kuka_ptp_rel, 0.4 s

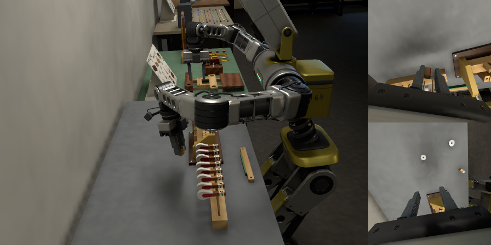R joints 115 74 -93 123 -72 104 -39, 330 -300 1002, 0 0 -100, -100 0 0, 48. L joints 100 35 -101 102 -77 93 -145, 403 145 896, -17 11 -98, -51 -86 -1, 24. Torso joints 339. Base. Camera 341 1230 1522, 3 -90 -43, -100 -1 -6

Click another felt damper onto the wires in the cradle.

R: PTP_REL {A1 -0.01, A2 0.02, A3 -0.01, A4 0.07, A5 -0.01, A6 -0.03, A7 0.04}
L: PTP_REL {A1 2.64, A2 -2.97, A3 2.81, A4 0.85, A5 7.99, A6 -4.13, A7 43.18}
L: GRIP(11.9)
